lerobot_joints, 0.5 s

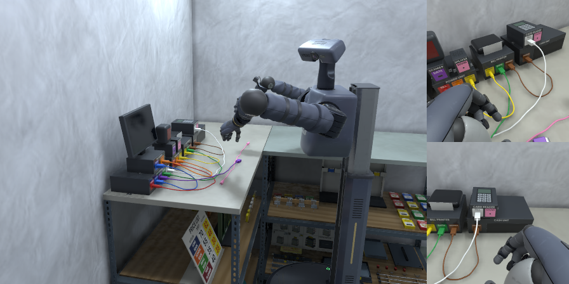R joints 132 106 -112 135 -105 70 -107, 420 -363 201, 25 44 -86, 87 -50 0, 14, tips 15 26 124, 15 67 125, 6 44 74, -10 40 66, -22 39 60. L joints 110 29 -111 123 -123 41 -73, 444 -62 145, -15 -47 -87, -95 30 0, 16, tips 15 -25 125, 15 -69 126, 6 -43 74, -10 -40 66, -22 -39 60. Torso joints 684. Base. Camera 358 1631 636, 10 -95 -29, -99 -10 0
{"right_j1.pos": 132.1, "right_j2.pos": 106.0, "right_j3.pos": -111.8, "right_j4.pos": 135.4, "right_j5.pos": -105.5, "right_j6.pos": 69.8, "right_j7.pos": -107.2, "right_grip.pos": 15, "right_thumb_x.pos": 14.7, "right_thumb_y.pos": 26.2, "right_thumb_z.pos": 124.1, "right_index_x.pos": 15.2, "right_index_y.pos": 67.5, "right_index_z.pos": 125.4, "right_middle_x.pos": 5.8, "right_middle_y.pos": 43.8, "right_middle_z.pos": 74.5, "right_ring_x.pos": -9.7, "right_ring_y.pos": 40.4, "right_ring_z.pos": 65.8, "right_little_x.pos": -21.6, "right_little_y.pos": 38.9, "right_little_z.pos": 59.7, "left_j1.pos": 110.1, "left_j2.pos": 29.1, "left_j3.pos": -110.6, "left_j4.pos": 122.8, "left_j5.pos": -123.0, "left_j6.pos": 41.4, "left_j7.pos": -73.2, "left_grip.pos": 17, "left_thumb_x.pos": 14.7, "left_thumb_y.pos": -24.9, "left_thumb_z.pos": 124.7, "left_index_x.pos": 14.8, "left_index_y.pos": -69.2, "left_index_z.pos": 125.6, "left_middle_x.pos": 6.2, "left_middle_y.pos": -43.2, "left_middle_z.pos": 73.9, "left_ring_x.pos": -10.0, "left_ring_y.pos": -40.1, "left_ring_z.pos": 65.7, "left_little_x.pos": -21.7, "left_little_y.pos": -39.4, "left_little_z.pos": 59.7, "t1.pos": 684.1, "forward.pos": 0.0, "left.pos": 0.0, "turn_left.pos": 0.0}

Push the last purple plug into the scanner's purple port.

{"right_j1.pos": 135.0, "right_j2.pos": 110.6, "right_j3.pos": -111.2, "right_j4.pos": 133.3, "right_j5.pos": -95.2, "right_j6.pos": 70.2, "right_j7.pos": -123.8, "right_grip.pos": 15, "right_thumb_x.pos": 14.7, "right_thumb_y.pos": 26.3, "right_thumb_z.pos": 124.1, "right_index_x.pos": 15.1, "right_index_y.pos": 67.0, "right_index_z.pos": 125.3, "right_middle_x.pos": 5.7, "right_middle_y.pos": 44.1, "right_middle_z.pos": 74.7, "right_ring_x.pos": -9.7, "right_ring_y.pos": 40.4, "right_ring_z.pos": 65.9, "right_little_x.pos": -21.6, "right_little_y.pos": 39.2, "right_little_z.pos": 59.0, "left_j1.pos": 98.8, "left_j2.pos": 23.4, "left_j3.pos": -113.1, "left_j4.pos": 116.0, "left_j5.pos": -133.6, "left_j6.pos": 35.2, "left_j7.pos": -76.6, "left_grip.pos": 19, "left_thumb_x.pos": 14.7, "left_thumb_y.pos": -23.7, "left_thumb_z.pos": 124.9, "left_index_x.pos": 14.4, "left_index_y.pos": -70.2, "left_index_z.pos": 125.7, "left_middle_x.pos": 6.1, "left_middle_y.pos": -43.2, "left_middle_z.pos": 74.0, "left_ring_x.pos": -10.1, "left_ring_y.pos": -40.1, "left_ring_z.pos": 65.9, "left_little_x.pos": -21.5, "left_little_y.pos": -39.4, "left_little_z.pos": 59.9, "t1.pos": 685.0, "forward.pos": 0.1, "left.pos": 0.0, "turn_left.pos": 0.0}
